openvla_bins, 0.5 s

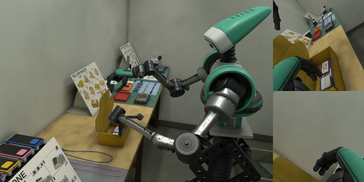R -123 -19 1376, -51 78 36, -84 -54 -4, 34, tips 15 22 124, 24 71 125, 6 71 125, -10 40 66, -21 39 60. L -81 194 1293, -5 80 60, 2 60 -80, 52, tips 15 -13 124, 24 -80 126, 6 -81 125, -10 -41 66, -21 -39 60. Base. Camera 1540, 6 -94 -33

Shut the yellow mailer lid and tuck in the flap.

128 127 128 128 128 128 89 128 128 128 128 128 128 128 128 128 128 128 128 128 128 128 128 127 128 128 128 128 139 128 128 128 128 128 128 128 128 128 128 128 128 128 128 128 128 128 128
